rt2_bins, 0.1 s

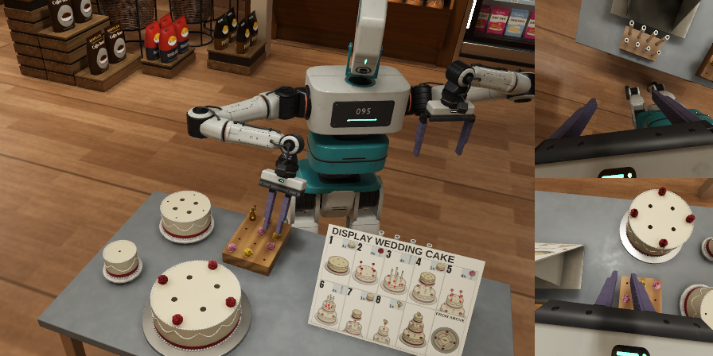R 428 -321 995, 36 -22 -90, -52 -85 0, 30. L 300 207 1167, 0 0 -100, 0 -100 0, 128. Base. Camera 1524 -502 1979, -80 12 -59, 11 99 4

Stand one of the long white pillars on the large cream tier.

0 125 146 129 129 128 133 195 128 128 128 128 128 128 0 128 128 128
